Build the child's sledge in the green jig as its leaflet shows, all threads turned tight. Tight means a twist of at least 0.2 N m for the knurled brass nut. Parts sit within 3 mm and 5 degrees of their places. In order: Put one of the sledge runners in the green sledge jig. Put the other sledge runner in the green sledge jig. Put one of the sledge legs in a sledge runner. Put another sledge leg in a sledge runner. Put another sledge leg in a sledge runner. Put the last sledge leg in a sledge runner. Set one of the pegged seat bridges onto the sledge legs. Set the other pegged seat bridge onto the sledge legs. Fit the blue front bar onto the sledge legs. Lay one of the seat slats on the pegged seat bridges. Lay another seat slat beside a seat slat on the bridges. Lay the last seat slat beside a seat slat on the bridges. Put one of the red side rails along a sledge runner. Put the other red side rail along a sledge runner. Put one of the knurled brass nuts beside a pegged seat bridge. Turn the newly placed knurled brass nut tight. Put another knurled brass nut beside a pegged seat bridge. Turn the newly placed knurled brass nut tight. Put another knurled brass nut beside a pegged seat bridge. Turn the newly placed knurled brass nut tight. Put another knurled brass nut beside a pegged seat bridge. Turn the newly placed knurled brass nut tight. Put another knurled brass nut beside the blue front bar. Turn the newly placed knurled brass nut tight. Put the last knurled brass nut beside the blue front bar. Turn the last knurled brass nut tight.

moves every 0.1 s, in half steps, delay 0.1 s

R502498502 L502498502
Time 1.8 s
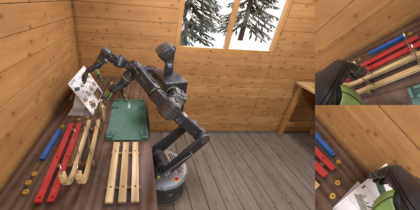C529 R397635565500600500406500465096t515488623i521606624m504606625r487607622l472604602e430621643 L452631489501600500594499535096t515512623i521394624m504394625r487393622l472396602e524612446

hold
R502498500498500500500
R502498498496500497500
R503498496494500497500e501498504
R501498494490500497500e503494506
R503496492489500494500e505492511
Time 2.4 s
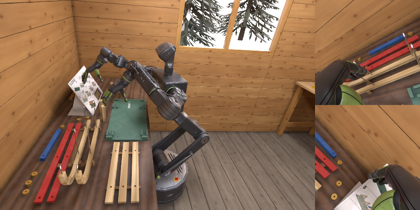C529 R397635565501600497406500465096t515488623i521606624m504606625r487607622l472604602e430621644 L452631489501600500594499535096t515512623i521394624m504394625r487393622l472396602e524612446

R503494492485502492500e505494511
R503492490481502489500e506490513
R502494488479502489500e508490517 L502498500
R502490486475504488500e508492517
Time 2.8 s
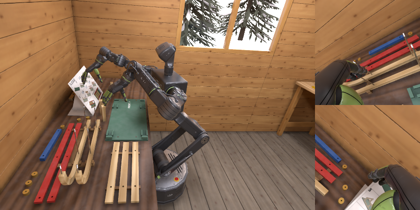C529 R397635562507599487406502466096t515488623i521606624m504606625r487607622l472604602e431619646 L452631489501600500594499535096t515512623i521394624m504394625r487393622l472396602e524612446

R502486486472506486500e509490519
R502482486470506484500e511488522
R500474488466508481500e513488524
R498470488461510478500e515490526
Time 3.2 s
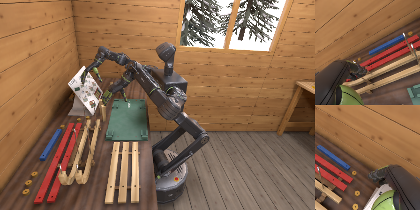C529 R398632558516593468405506468096t515488623i521606624m504606625r487607622l472604602e433617650 L452631489501600500594499535096t515512623i521394624m504394625r487393622l472396602e524612446

R493462489457512478500e516488529
R491454493453514475500e516490529
R486444498449518475500e518490531
R477436503445520472500e518494531
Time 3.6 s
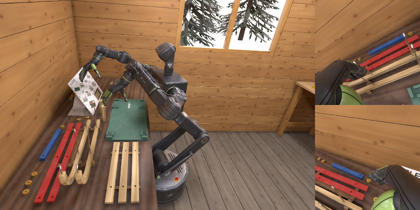C529 R397624554527575440405513473096t515488623i521606624m504606625r487607622l472604602e436614656 L452631489501600500594499535096t515512623i521394624m504394625r487393622l472396602e524612446

R475430507443518474500e520492531
R485432504446512480500e518498529
R508440489450498493500e513498520
R533458466458486508500e503506508
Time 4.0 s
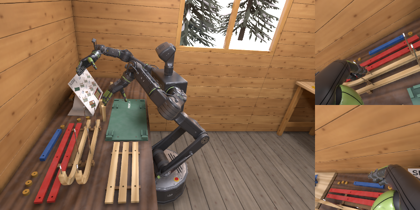C529 R392609554529539413405521478096t515488623i521606624m504606625r487607622l472604602e440613663 L452631489501600500594499535096t515512623i521394624m504394625r487393622l472396602e524612446

R551468455463480521500e497514504
R557474455464482525500e496516501
R554478463464488525500e496514499
R549478470462494523500e496512499
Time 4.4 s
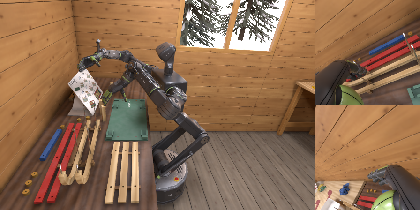C529 R401600545537517409407502462096t515488623i521606624m504606625r487607622l472604602e440614664 L452631489501600500594499535096t515512623i521394624m504394625r487393622l472396602e524612446

R537482479465502519500e496514501
R526486487468512516500e494516499
R515490496469520508500
R497490506469526492500e496514499
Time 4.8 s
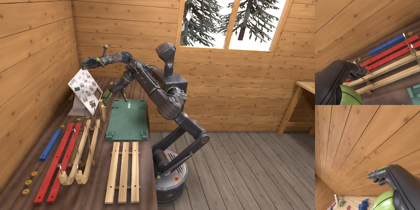C529 R409596540535498406408479466096t515488623i521606624m504606625r487607622l472604602e439617664 L452631489501600500594499535096t515512623i521394624m504394625r487393622l472396602e524612446

R479488517465530473500e496512499
R464498527467534459500e496508497
R455516534473538450500e497504495
R450526537467534433500
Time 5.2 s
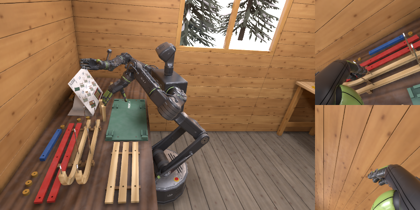C529 R404594544511473405401490491096t515488623i521606624m504606625r487607622l472604602e439619663 L452631489501600500594499535096t515512623i521394624m504394625r487393622l472396602e524612446

R457512530452518423500
R467492520440502425500e490498482
R474482513433496430500e490494482
R478480511430494434500e491494481
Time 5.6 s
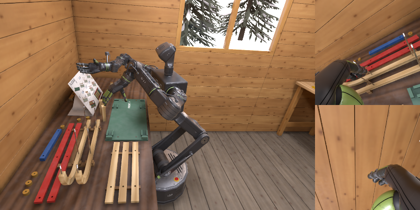C529 R393596550476448418409542500096t515488623i521606624m504606625r487607622l472604602e437620661 L452631489501600500594499535096t515512623i521394624m504394625r487393622l472396602e524612446

R479486509430494434500e490498482
R479492509430494436500e490500482
R481498507432494436500e492500485
R485502506430496436500e490504482
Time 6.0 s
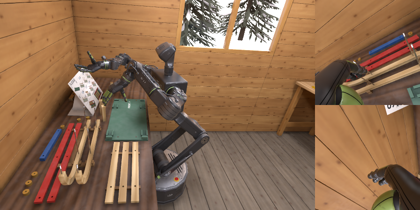C529 R387593553449432448439572466096t515488623i521606624m504606625r487607622l472604602e435619657 L452631489501600500594499535096t515512623i521394624m504394625r487393622l472396602e524612446

R489506505432498436500e492500485
R492510503432498436500e492500483
R496512499432498438500e493500481
R499518496434500438500e492502483
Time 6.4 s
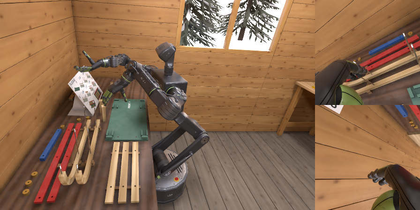C529 R383595555419446478475566429096t515488623i521606624m504606625r487607622l472604602e434619654 L452631489501600500594499535096t515512623i521394624m504394625r487393622l472396602e524612446

R501518492436500439500e493502481
R508518489438502441500e492502483
R512518489440504441500e494500485
R514516488442504441500e494500483
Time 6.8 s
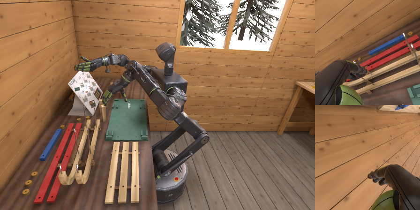C529 R382601554402482496498531405096t515488623i521606624m504606625r487607622l472604602e432620650 L452631489501600500594499535096t515512623i521394624m504394625r487393622l472396602e524612446

R516514484442504441500e494504485
R519512482443506444500e494502485
R523512481447506446500e494502483
R525510481449506446500e496502487
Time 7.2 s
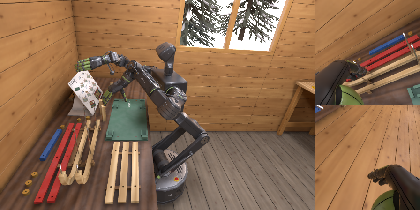C529 R385606551403525498499489401096t515488623i521606624m504606625r487607622l472604602e431620647 L452631489501600500594499535096t515512623i521394624m504394625r487393622l472396602e524612446

R525508483453508447500e496502487
R525502481455508449500e496500485
R525502481456508451500e496502485
R525502483460510452500e496502487
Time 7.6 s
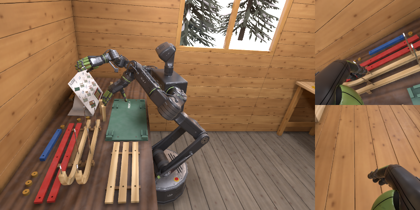C529 R391610546420558488483458411096t515488623i521606624m504606625r487607622l472604602e430620644 L452631489501600500594499535096t515512623i521394624m504394625r487393622l472396602e524612446

R524502487464510453500e496504487
R519508493468514453500e497502492
R507522507477522450500e499500494
R496538526487528448500e500498498
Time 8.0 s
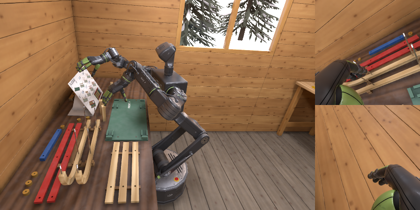C529 R396612542443578475459446426096t515488623i521606624m504606625r487607622l472604602e429621641 L452631489501600500594499535096t515512623i521394624m504394625r487393622l472396602e524612446

R490550541499532451500
R489552549506532458500
R493548550509530463500
R496542546511528467500
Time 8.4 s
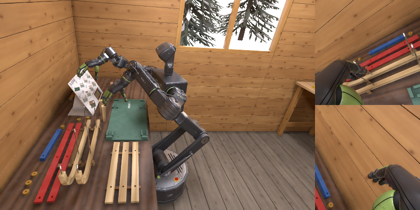C529 R395622549469593482428464441096t515488623i521606624m504606625r487607622l472604602e429621642 L452631489501600500594499535096t515512623i521394624m504394625r487393622l472396602e524612446

R500536542512524473500
R503530539511522477500e503492506
R503524535509520479500
R504518529506516483500
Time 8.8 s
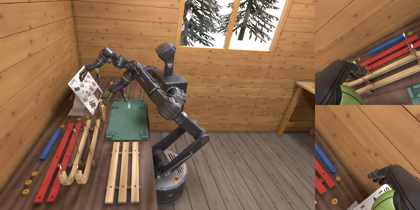C529 R395631559487599493412485454096t515488623i521606624m504606625r487607622l472604602e430621643 L452631489501600500594499535096t515512623i521394624m504394625r487393622l472396602e524612446

R505514523506512485500
R503510519506510489500
R504506513503508492500
R503504508
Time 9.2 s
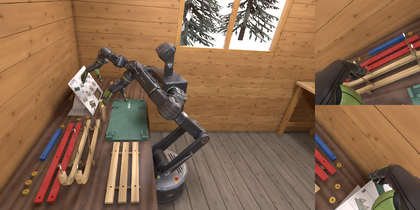C529 R396635564498600499407498463096t515488623i521606624m504606625r487607622l472604602e430620643 L452631489501600500594499535096t515512623i521394624m504394625r487393622l472396602e524612446

hold
R502498502502500500500
hold
hold
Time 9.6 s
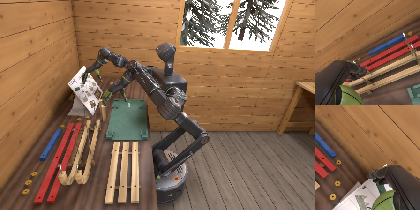C529 R396636565500600500406500465096t515488623i521606624m504606625r487607622l472604602e430620643 L452631489501600500594499535096t515512623i521394624m504394625r487393622l472396602e524612446

hold
hold
R504496503
hold
R504496503
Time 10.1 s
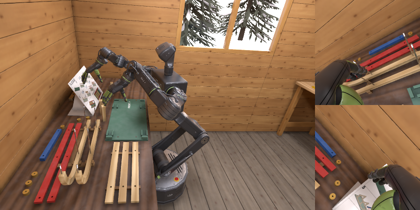C529 R397636565500600500406500465096t515488623i521606624m504606625r487607622l472604602e430620643 L452631489501600500594499535096t515512623i521394624m504394625r487393622l472396602e524612446

hold
hold
L512496488500498500500
L524494473500496500500
L538490457500494502500
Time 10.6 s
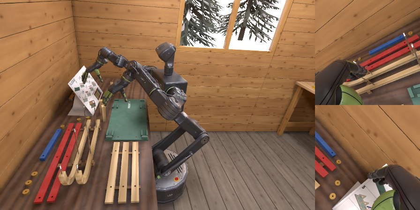C529 R397635565500600500406500465096t515488623i521606624m504606625r487607622l472604602e430620643 L452631488501600500594499535096t515512623i521394624m504394625r487393622l472396602e525612446

L546488446500494502500
L551488438500492500500
L553488439498492500500
R500498502 L553488437498492500500
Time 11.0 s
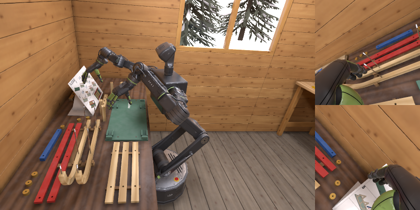C529 R397635565500600500406500465096t515488623i521606624m504606625r487607622l472604602e430620643 L461629477500600501592500540096t515512623i521394624m504394625r487393622l472396602e536616443

L551488436500492500500
L551488436500492500500
L551488438500492500500
L550488442498492500500
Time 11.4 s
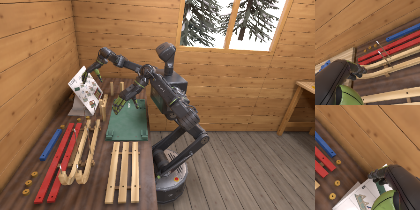C529 R397635565500600500406500465096t515488623i521606624m504606625r487607622l472604602e430620643 L472627463500600501589500545096t515512623i521394624m504394625r487393622l472396602e548622442

L546488448498494500500
L536490459498494500500
L524494473
L512494488500498500500
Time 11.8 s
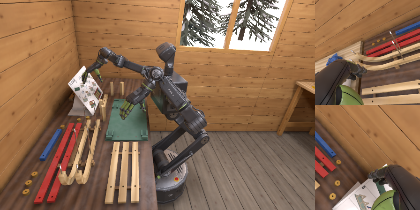C529 R397635565500600500406500465096t515488623i521606624m504606625r487607622l472604602e430620643 L481625451500600500587500549096t515512623i521394624m504394625r487393622l472396602e557626442

hold
hold
hold
hold
hold
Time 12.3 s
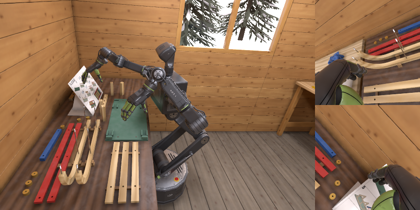C529 R397635565500600500406500465096t515488623i521606624m504606625r487607622l472604602e430620643 L483625449500600500586500550096t515512623i521394624m504394625r487393622l472396602e558626442

L503496506
hold
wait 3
Ri501500500r500494501l500499501
Ri502500500m501500500r500467498l502482507
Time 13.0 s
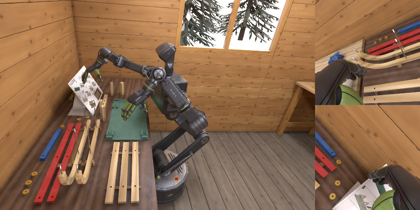C529 R397635565500600500406500465096t515488623i521606624m504606625r487607622l472604602e430620643 L483625450500600500586500550096t515512623i521394624m504394625r487393622l472396602e558626442

Ri502500500m502500500r502438474l505451500
Rr502444453l507437474
Rr503469452l505456454
Rr502493472l503484459
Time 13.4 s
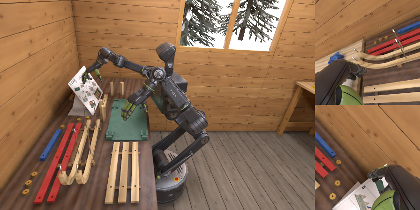C529 R397635565500600500406500465096t515488623i523606624m506606625r489547598l476555602e430620643 L483625450500600500586500550096t515512623i521394624m504394625r487393622l472396602e558626442

hold
Rr500500498l501500496
Rr500500496l500500497 B499503502
Rl500500498 B495512510
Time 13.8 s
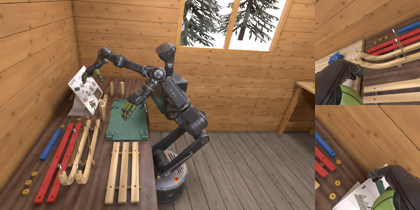C529 R397635565500600500406500465096t515488623i523606624m506606625r490540570l479539562e430620643 L483625450500600500586500550096t515512623i521394624m504394625r487393622l472396602e558626442

Rr500500498 B490526521
Rr500500499 B484539532
B480548539
B479550541
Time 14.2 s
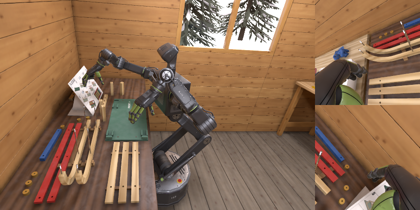C529 R403636551500600499408500460096t515488623i523606624m506606625r490540567l479539560e433620629 L496624441500600499584500555096t515512623i521394624m504394625r487393622l472396602e573627436

B480548539
B483540533
B488529524
B494514512
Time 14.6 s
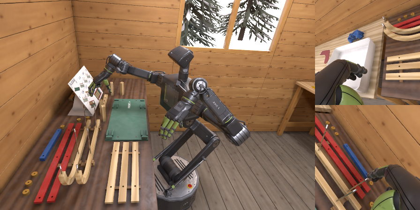C529 R424635519499600500414500449096t515488623i523606624m506606625r490540567l479539560e443620602 L529625419499600501577500564096t515512623i521394624m504394625r487393622l472396602e603626426

hold
hold
hold
hold
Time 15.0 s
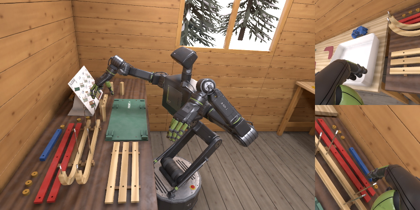C529 R427635515500600500415500448096t515488623i523606624m506606625r490540567l479539560e445620598 L533624418500600500575500566096t515512623i521394624m504394625r487393622l472396602e608626424

hold
hold
hold
hold
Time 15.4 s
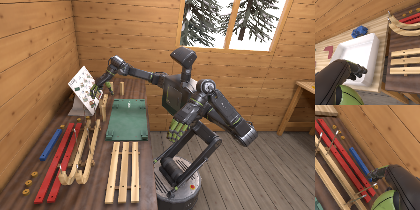C529 R427635514500600500415500448096t515488623i523606624m506606625r490540567l479539560e445620597 L534625417500600500575500566096t515512623i521394624m504394625r487393622l472396602e609626424

hold
R499512489500502500500t500502501i501497501m500498500
R498526474500506500500t500512501i501485501m500488500
R495544458500510500500t500511501
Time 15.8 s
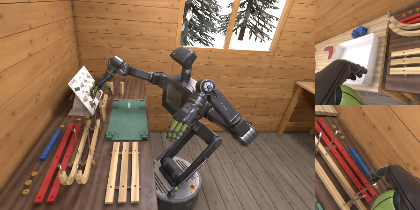C529 R427636514500600500414500448096t515488623i523605624m506606625r490540567l479539560e445621597 L534625418500600500575500566096t515512623i521394624m504394625r487393622l472396602e609626424

R491556446500514500500t500513501i500489500m500488500
R489568435500516500500t500512500i500490500m500488500
R488572430499518502500t500512500i500488500m500488500
R489576428499518502500t500511500i500489500m500488500
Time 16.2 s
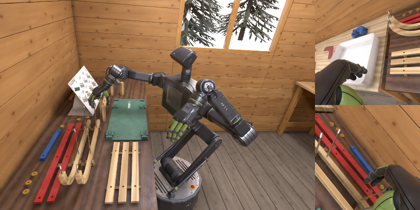C529 R425648502500600500410500457071t515503625i524588626m506591625r490540567l479539560e444625586 L534625417500600500575500566096t515512623i521394624m504394625r487393622l472396602e609626424

R490576429499518502500t500511500i500488500m500488500e511524425
R490576429498518499500t500510500i500495500m500488500
R489574428497518501500t500509500i500494500m500495500
R489574428499516502500t500503500i500496500m500495500
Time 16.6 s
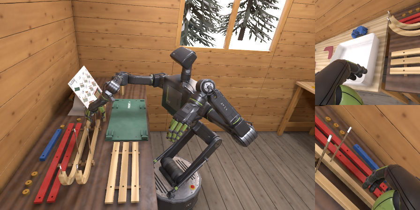C529 R423665486500600500405501469042t515517625i524574626m506575625r490540567l479539560e446631570 L534625417500600500575500566096t515512623i521394624m504394625r487393622l472396602e608627424

R488574430499516502500t500503500
R489568439499516502500t500504499i499497499m500496499r500501499
R492558449497514501500t501514497i499493498m500493498r500500497l500501498
R496544467497508501500t500501500i500501500m501500500r500500499l501500500
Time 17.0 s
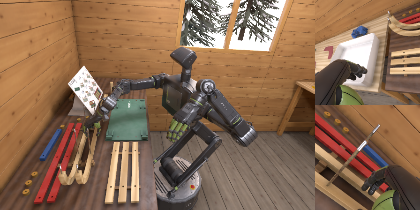C529 R420681471500600501402500481033t515522624i524570625m506570625r490540566l479539560e453638553 L534625417500600500575500566096t515512623i521394624m504394625r487393622l472396602e608626424

R497532484i500502501r500500501
R497516497500502500500m500504501l500500501
R499504502i500501500
hold
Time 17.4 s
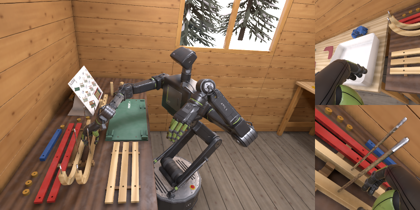C529 R419688466500600500401500485031t515524624i523570626m507570625r490540566l479539560e457642546 L534625418500600500575500566096t515512623i521394624m504394625r487393622l472396602e608626424

hold
R503510492
R504522482
R506532481
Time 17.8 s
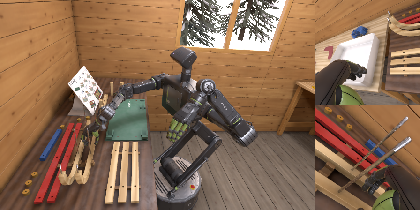C529 R420689465500600500401500485032t515524624i523570625m506571625r490540566l479539560e458642545 L534625418500600500575500566096t515512623i521394624m504394625r487393622l472396602e608626424

R505536485
R501536490
R500532494
R503522492
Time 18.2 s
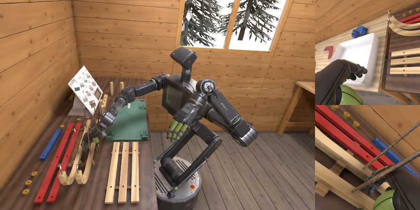C529 R420697461501600500401501485032t515524624i523570625m506571625r490540566l479539560e462646540 L534625417500600500575500566096t515512623i521394624m504394625r487393622l472396602e608626424

R503510492
R504502495
hold
hold
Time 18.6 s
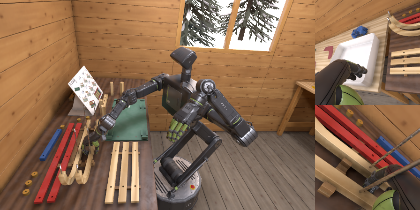C529 R421701459501600500401501485032t515524624i523570625m506571625r490540566l479539560e465647538 L534625417500600500575500566096t515512623i521394624m504394625r487393622l472396602e608626424

Rt500506500i500495500m500495500
hold
Rm500495500
Rt500505500i500495500m500495500
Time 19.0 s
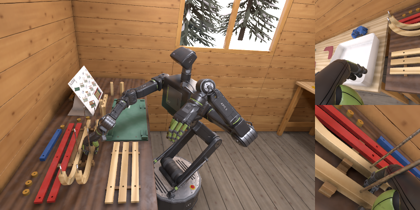C529 R421701459501600500401501485023t515528624i524566625m506566625r490540566l479539560e465647538 L534625417500600500575500566096t515512623i521394624m504394625r487393622l472396602e608626424

Ri500495500m500495500
Rt500502500i501500500m501500500
Rt500508497i499497498m500497498r500500499l500500499
R501498503t501516494i499493497m500493496r500500497l500500497
Rt502522491i498488496m499489495l501500497
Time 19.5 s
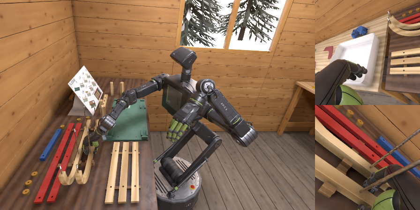C529 R421701459501600500401501485019t515531624i524565625m506565625r490540566l478539559e465647538 L534625417500600500575500566096t515512623i521394624m504394625r487393622l472396602e608626424

Rt502521493r500500497
Rr500500497l501501498
Rl501500498
Ri499490497r500500497l500500498
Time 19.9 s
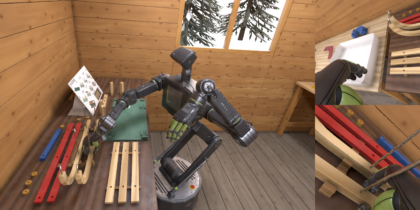C529 R421701459501600500401501485017t515532624i524563625m506564625r490540562l479540556e465647538 L534625417500600500575500566096t515512623i521394624m504394625r487393622l472396602e608626424

Rr500500497l500500498
hold
Ri498490497r500501497l500501498
R499494504
hold
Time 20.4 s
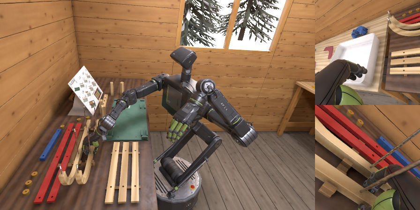C529 R421701459501600500401501485017t515532624i524564625m506564625r491541558l479540553e465647538 L534625417500600500575500566096t515512623i521394624m504394625r487393622l472396602e608626424

Rr499501499l500501499
hold
hold
R501480503r500501499l500500499e500482500
R501464503
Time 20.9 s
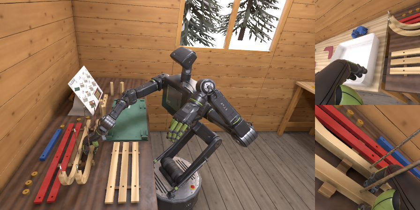C529 R421701459501600500401501485017t515532624i523564625m506564625r490542557l478542552e465647538 L534625417500600500575500566096t515512623i521394624m504394625r487393622l472396602e608626424

R501448503
R501446504
R501452504
R501460503
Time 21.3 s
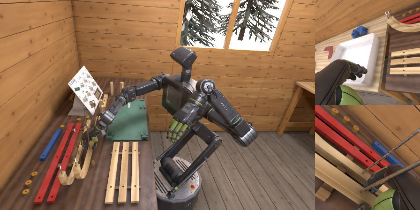C529 R420691459500600500401500485017t515532624i523564625m506564625r490542556l478541551e463642539 L534625417500600500575500566096t515512623i521394624m504394625r487393622l472396602e609626424

R501476503
hold
hold
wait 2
R503496503
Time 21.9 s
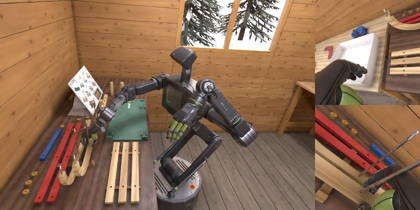C529 R420688459501600500401501485017t515532624i523564625m506564625r490542556l478541551e463640539 L534625417500600500575500566096t515512623i521394624m504394625r487393622l472396602e609626424

hold
hold
hold
R501492504 L501494503
R501482504e501486498 L501486503e502488501
